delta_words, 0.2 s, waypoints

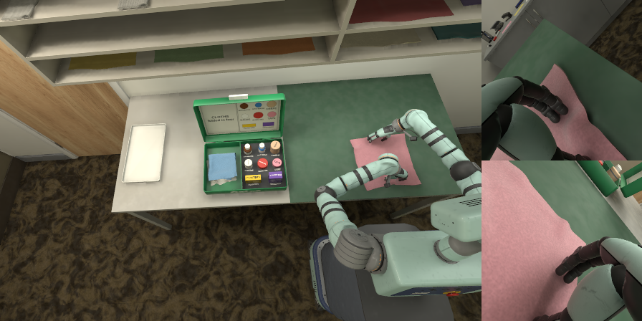R 606 1195 602, -2 100 0, -100 -2 -4, 50, tips 12 8 104, 17 70 105, 4 71 105. L 641 1195 394, 2 100 0, -100 2 -4, 50, tips 12 -8 104, 18 -70 105, 4 -70 105. Base. Camera 1209, -7 92 39, 100 7 0

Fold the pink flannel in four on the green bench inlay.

R down 2 tipaway 0 close 18t501504500i500495500m500495500 L down 2 tipright 1 close 18t501495500i500505500m500505500 B500499500
